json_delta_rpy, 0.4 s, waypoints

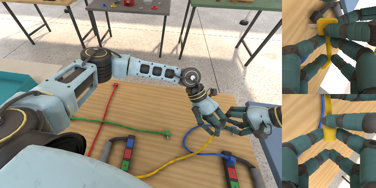R 470 -132 140, 0 59 -81, 26 78 57, 10, tips 19 -12 129, 19 14 131, -19 4 129, -19 -4 129. L 420 -106 140, -24 -74 -62, -22 -59 78, 3, tips 18 8 132, 19 -12 132, -19 -9 133, -19 11 133. Base. Camera 119 37 588, 53 31 -79, 51 -86 0

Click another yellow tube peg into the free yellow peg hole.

{"right": {"position": {"x": 0.1, "y": -0.1, "z": 0.2}, "rotation": {"roll": 0.2, "pitch": 0.2, "yaw": -0.1}, "grip": 0.00, "thumb": {"thumb_x": -0.1, "thumb_y": 36.0, "thumb_z": -27.0}, "index": {"index_x": 0.0, "index_y": -50.8, "index_z": -53.0}, "middle": {"middle_x": 0.0, "middle_y": -44.1, "middle_z": -52.4}, "ring": {"ring_x": 0.0, "ring_y": 44.2, "ring_z": -52.5}}, "left": {"position": {"x": -0.5, "y": 0.1, "z": -0.5}, "rotation": {"roll": 0.5, "pitch": 0.0, "yaw": 0.4}, "grip": 0.37, "thumb": {"thumb_x": 0.1, "thumb_y": 22.6, "thumb_z": -0.7}, "index": {"index_x": 0.0, "index_y": -18.5, "index_z": -0.7}, "middle": {"middle_x": 0.0, "middle_y": -20.9, "middle_z": -1.6}, "ring": {"ring_x": 0.0, "ring_y": 19.7, "ring_z": -1.6}}, "base": {"forward": 0.6, "left": 0.6, "turn_left": 0.0}}
